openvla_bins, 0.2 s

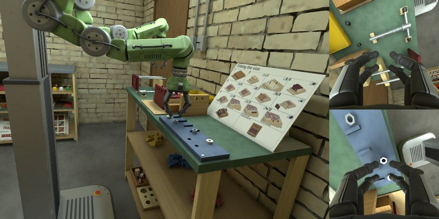R 44 12 819, -9 95 29, -100 -8 -5, 23, tips 19 -20 146, 18 20 146, -18 20 146, -18 -20 146. L -39 -293 1344, -8 95 29, -100 -7 -4, 24, tips 18 20 146, 18 -20 147, -18 -20 147, -18 19 146. Base. Camera 1153, 8 -95 -29

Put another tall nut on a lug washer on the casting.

128 131 129 129 126 127 47 128 128 128 128 128 128 128 128 128 128 128 128 128 128 128 128 128 128 47 128 128 128 128 128 128 128 128 128 128 128 128 128 128 128
